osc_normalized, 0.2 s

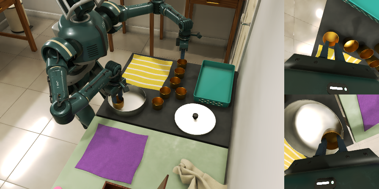R 326 -161 70, 2 0 -100, -11 -99 0, 33. L 481 316 91, 0 0 -100, 36 -93 0, 19. Base. Camera 917 -928 1057, -36 61 -70, 88 48 -2

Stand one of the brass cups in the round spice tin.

[0.003, -0.022, -0.094, 0.000, 0.000, 0.000, 0.16, 0.000, 0.000, 0.000, 0.000, 0.000, 0.000, 0.65, 0.000, 0.000, 0.000]
